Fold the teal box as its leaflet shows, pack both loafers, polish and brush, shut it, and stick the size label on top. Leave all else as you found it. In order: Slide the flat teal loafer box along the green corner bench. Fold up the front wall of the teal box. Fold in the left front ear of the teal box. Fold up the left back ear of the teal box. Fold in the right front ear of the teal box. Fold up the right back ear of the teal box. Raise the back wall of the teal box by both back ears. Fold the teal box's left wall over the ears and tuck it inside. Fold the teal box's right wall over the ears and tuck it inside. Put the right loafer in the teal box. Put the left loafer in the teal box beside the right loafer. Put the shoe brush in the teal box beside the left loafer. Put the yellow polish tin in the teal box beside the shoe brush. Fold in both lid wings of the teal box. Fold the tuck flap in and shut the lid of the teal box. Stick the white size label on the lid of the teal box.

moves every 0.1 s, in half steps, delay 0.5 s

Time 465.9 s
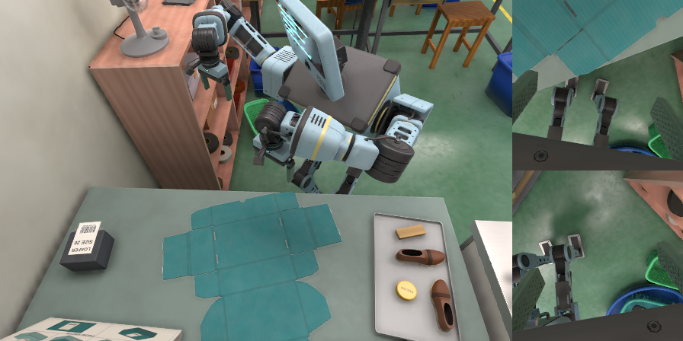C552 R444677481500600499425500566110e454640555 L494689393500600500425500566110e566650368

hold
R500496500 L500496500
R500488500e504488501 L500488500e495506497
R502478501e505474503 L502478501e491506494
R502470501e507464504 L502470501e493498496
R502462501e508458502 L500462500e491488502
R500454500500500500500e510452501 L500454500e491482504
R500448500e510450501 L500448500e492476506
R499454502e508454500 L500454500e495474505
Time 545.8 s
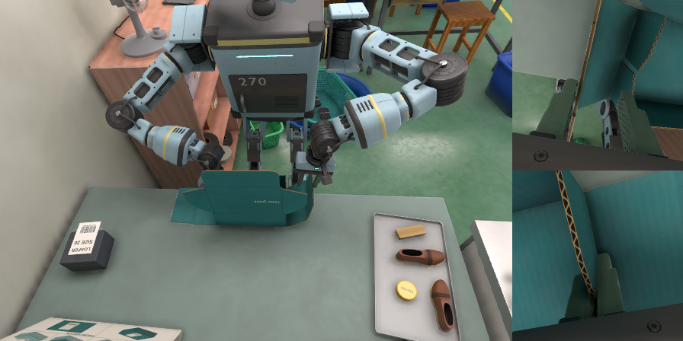C552 R441733387496594467400499509002e375658432 L520702387483599501402483507040e600620403

L494574498501500519500
L492556500501500513500
L494528498
L497510497
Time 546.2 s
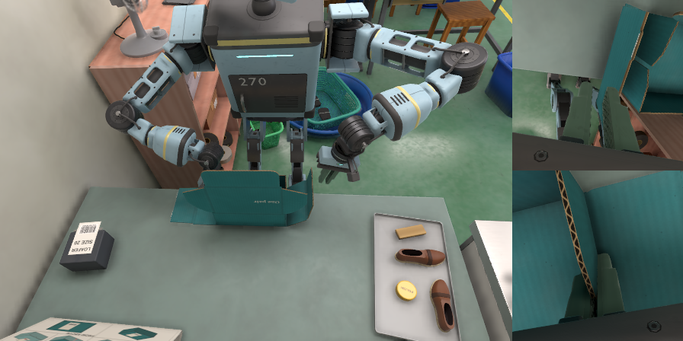C552 R441733387496594467400499509002e375658432 L532697386471596502405471506012e618624417

L499502498
hold
L496504499
L480518499
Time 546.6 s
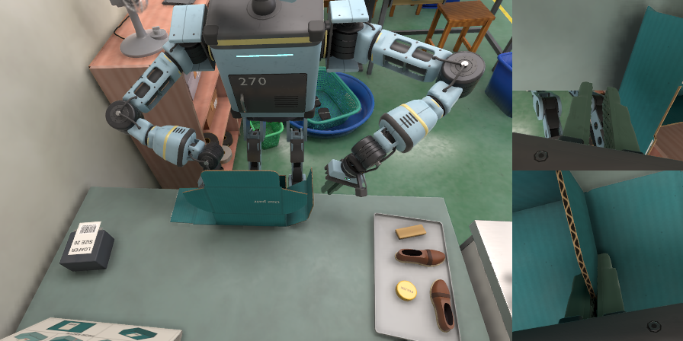C552 R441733387496594467400499509002e375658432 L535713386454589503411454506012e621632420

L463534501
L456534501
L458524502
L463504501e474500475
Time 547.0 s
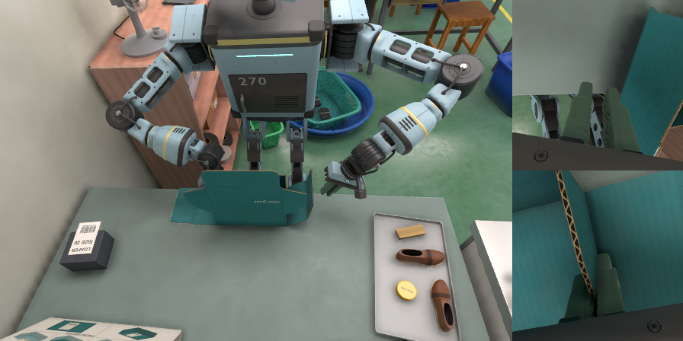C552 R441733387496594467400499509002e375658432 L535714386454589503412454506012e621633420

L461488500e477490478
L450474502e472488474
L437470502500500500507e462488470
L429478502e454492463
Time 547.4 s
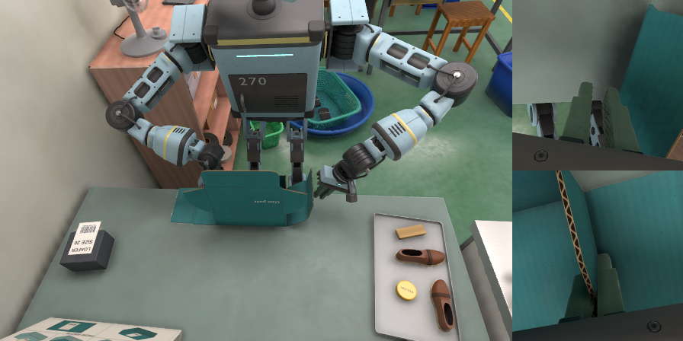C552 R441733387496594467400499509002e375658432 L529719386454589503412454506012e616636415

L431486503501500498519e447494464
L446498502502498494500e451494467
L459502500500500492519
L471506501499500489500
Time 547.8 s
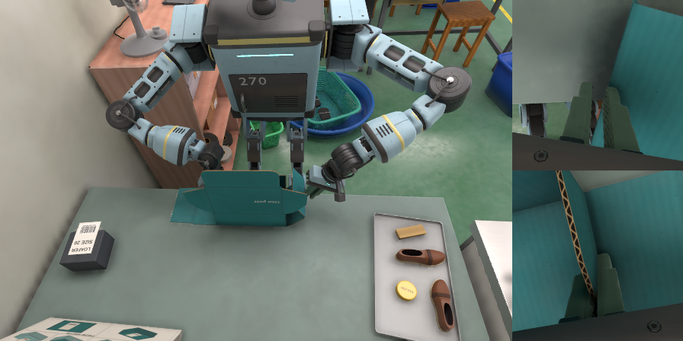C552 R441733387496594467400499509002e375658432 L521718387454589503412454506012e610634409

L473504499497500487525
L473510501498500483500
L471518501499500479494
L482526499499500473500
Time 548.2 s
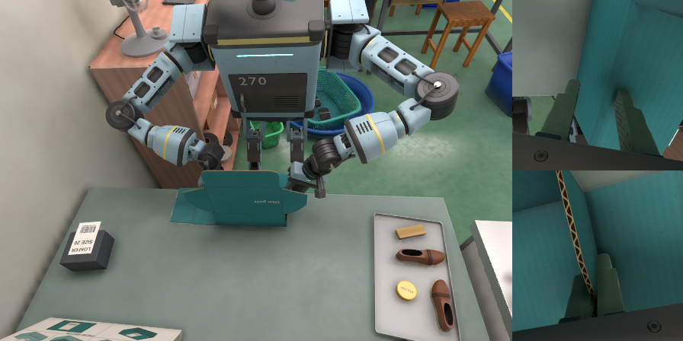C552 R441733387496594467400499509002e375657432 L507714388455589503411455506035e599633402

L494532498498500467464
L507538498496498466500
L512540495492498469481
L509542490481498477500e447500490
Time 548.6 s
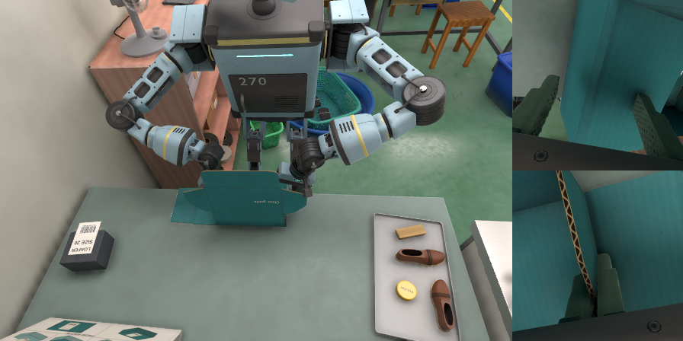C552 R441733387496594467400499509002e375658432 L500715388465594502407465507073e589632397

L505536483470498488500
L504528478464500497500
L504522478465500501492
L507518481473500501500
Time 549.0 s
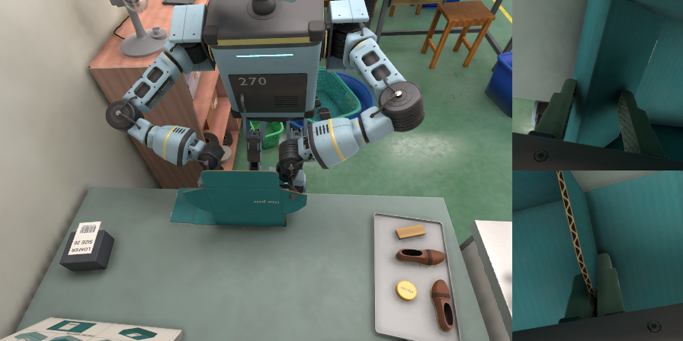C552 R441733387496594467400499509002e375658432 L499720388488599500401488507038e574631392

L504516485481500501490
L505512489490498499490
L504510493496498499493e498502499
Le498500499
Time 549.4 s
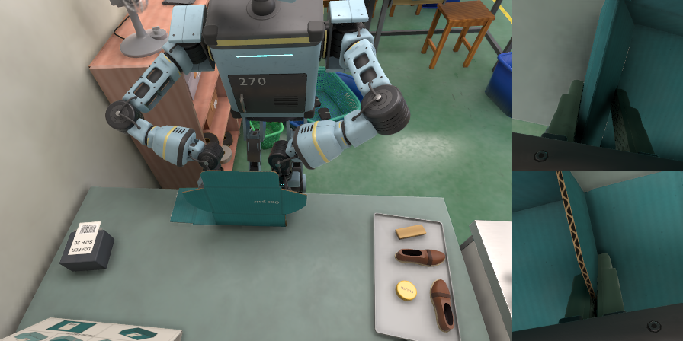C552 R441733387496594467400499509002e375658432 L500727385499598480400500507029e565631391

L502508494
hold
hold
hold
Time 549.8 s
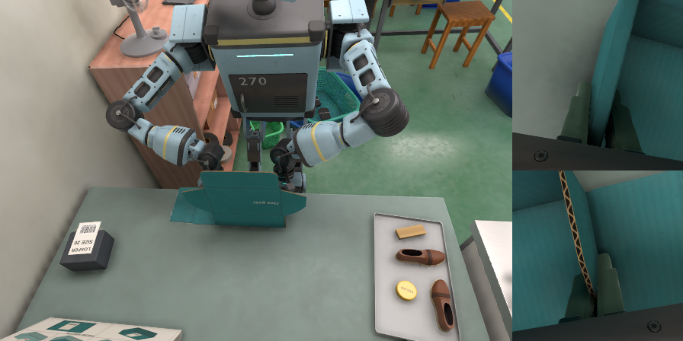C552 R441733387496594467400499509002e375658432 L501729383498594466400500507014e565633391

hold
hold
hold
L500510494
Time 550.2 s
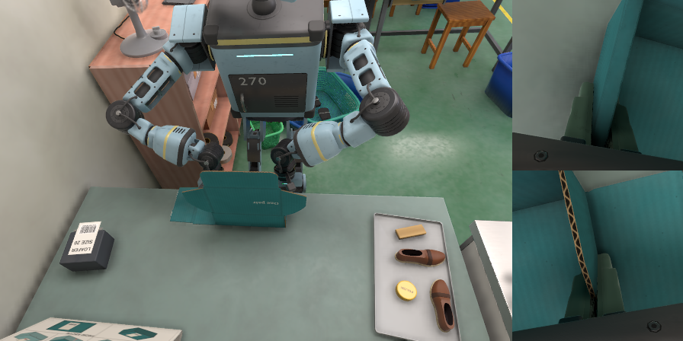C552 R441733387496594467400499509002e375658432 L502729383497594466400500507010e565633391

L500516494
L499520496
L499524496
L501526498
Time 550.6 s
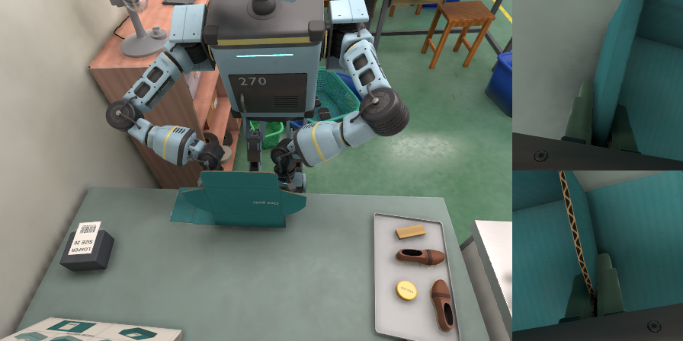C552 R441733387496594467400499509002e375658432 L502729383498594466400500507010e565633391

L501528498
L501530498
L501532498
L499532496
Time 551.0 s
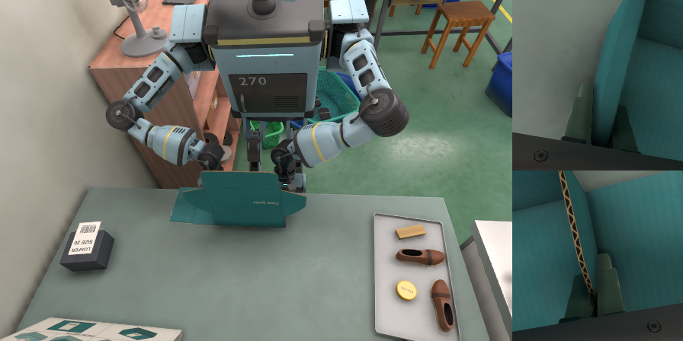C552 R441733387496594467400499509002e375658432 L502730383498594466400500507010e565634391

L499532496
L499532496
hold
L500532494
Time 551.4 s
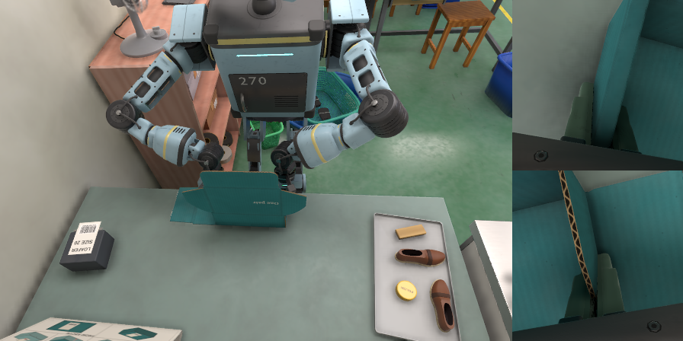C552 R441733387496594467400499509002e375658432 L502731383498594466400500507010e565635391

hold
hold
L500532494
L502532494
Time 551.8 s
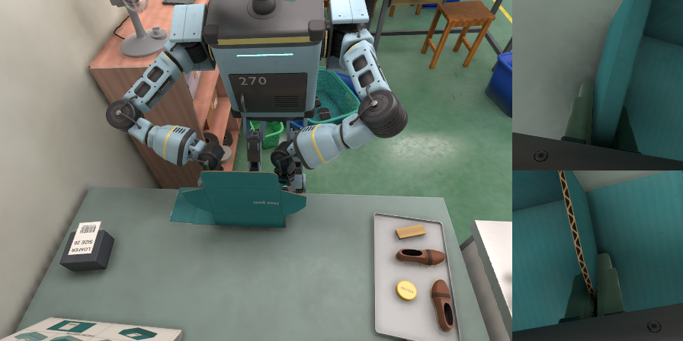C552 R441733387496594467400499509002e375658432 L502732383498595467400500507010e565635391

hold
L503534495
L505534495
L507534496
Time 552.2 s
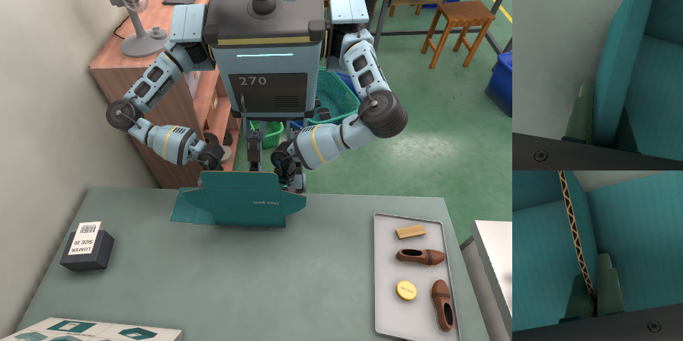C552 R441733387496594467400499509002e375658432 L502732383498595468400500507010e565635391

hold
L509534496
L507536496
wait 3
L509538496
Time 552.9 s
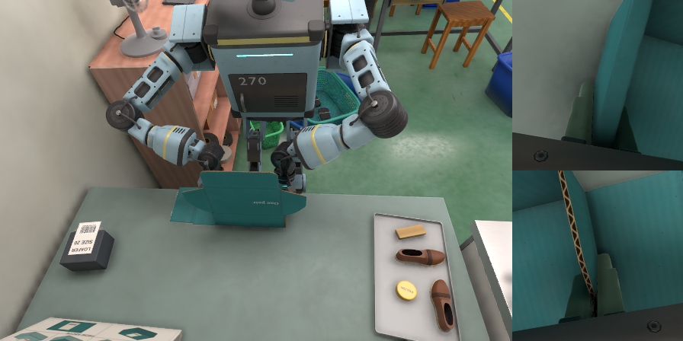C552 R441733387496594467400499510002e375658432 L502732383498595468400500507010e565635391

hold
hold
L509540496
Le507540506
hold
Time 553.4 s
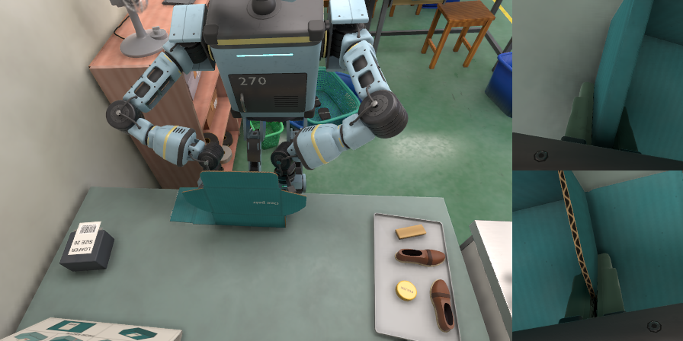C552 R441733387496594467400499510002e375658432 L502732383498595468400500506010e565635391

hold
hold
hold
hold
